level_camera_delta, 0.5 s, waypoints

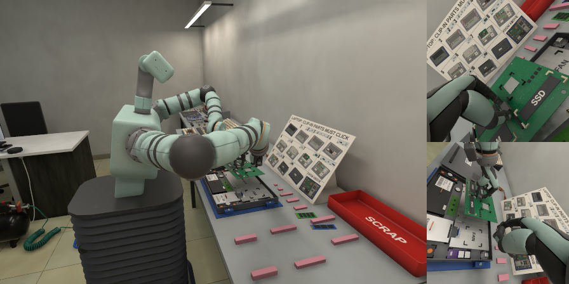R 144 372 752, 0 100 0, 36 0 93, 0, tips 28 66 80, 24 92 102, 5 34 53. L 102 445 969, 0 100 0, -97 0 -24, 5, tips 15 -26 104, 13 -50 105, 5 -38 53. Base. Camera 534, -1 32 95, 100 3 0

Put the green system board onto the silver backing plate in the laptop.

R500500500500500500500t500500500i500500500m500500500 L501514504500500500495t500474489i505525488m500500500 B500499501
